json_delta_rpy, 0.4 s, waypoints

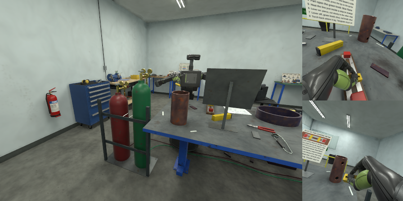R 541 -202 1178, 74 18 -65, 66 -34 66, 1, tips 15 35 124, 16 57 125, 7 45 63, -10 43 56, -22 42 51. L 587 173 968, -13 -71 -69, -98 20 -2, 2, tips 16 -34 124, 16 -57 125, 6 -45 63, -10 -43 56, -22 -41 51. Base. Camera 2015 -307 1402, -95 -14 -29, -14 99 1

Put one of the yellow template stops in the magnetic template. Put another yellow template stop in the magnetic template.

{"right": {"position": {"x": -0.1, "y": 0.1, "z": 0.2}, "rotation": {"roll": -0.1, "pitch": 0.0, "yaw": 0.0}, "grip": 0.00, "thumb": {"thumb_x": 3.6, "thumb_y": 31.0, "thumb_z": -14.0}, "index": {"index_x": 6.9, "index_y": -35.3, "index_z": -20.9}, "middle": {"middle_x": -0.1, "middle_y": -0.7, "middle_z": 0.6}, "ring": {"ring_x": -0.2, "ring_y": 0.3, "ring_z": -0.2}, "little": {"little_x": 0.4, "little_y": 0.0, "little_z": 0.0}}, "left": {"position": {"x": 0.2, "y": 0.3, "z": -8.1}, "rotation": {"roll": 0.6, "pitch": 0.4, "yaw": -0.5}, "grip": 0.00, "thumb": {"thumb_x": 3.6, "thumb_y": -30.4, "thumb_z": -13.2}, "index": {"index_x": 6.8, "index_y": 34.7, "index_z": -20.9}, "middle": {"middle_x": 0.0, "middle_y": 0.0, "middle_z": -0.1}, "ring": {"ring_x": -0.3, "ring_y": 0.6, "ring_z": 0.2}, "little": {"little_x": 0.6, "little_y": 0.5, "little_z": 0.3}}, "base": {"forward": 0.1, "left": 0.0, "turn_left": 0.0}}
